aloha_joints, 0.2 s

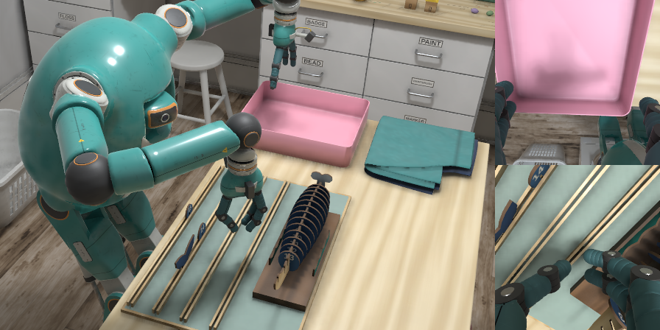R joints 87 81 -54 108 98 -95 4, 466 -292 120, 1 2 -100, 71 70 2, 13, tips 0 -15 145, 12 14 146, -12 15 147. L joints 77 85 -27 124 -72 110 -28, 373 287 189, 1 0 -100, 0 -100 0, 126, tips 0 75 145, 12 -74 147, -12 -74 147. Torso joints 439. Base. Camera 830 -1384 1062, -25 78 -57, 94 33 4
[1.342, 1.476, -0.477, 2.159, -1.249, 1.919, -0.483, 1.00, 0.000, 0.075, 0.145, 0.012, -0.074, 0.147, -0.012, -0.074, 0.147, 1.515, 1.410, -0.945, 1.887, 1.712, -1.665, 0.075, 0.10, 0.000, -0.015, 0.145, 0.012, 0.014, 0.146, -0.012, 0.015, 0.147, 0.439, 0.000, 0.000, 0.000]

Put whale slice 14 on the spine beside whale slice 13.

[1.346, 1.476, -0.476, 2.158, -1.248, 1.921, -0.483, 1.00, 0.000, 0.075, 0.145, 0.012, -0.074, 0.147, -0.012, -0.074, 0.147, 1.487, 1.462, -0.954, 2.052, 1.727, -1.607, 0.471, 0.10, 0.000, -0.015, 0.145, 0.012, 0.015, 0.146, -0.012, 0.015, 0.147, 0.438, 0.000, 0.000, 0.000]
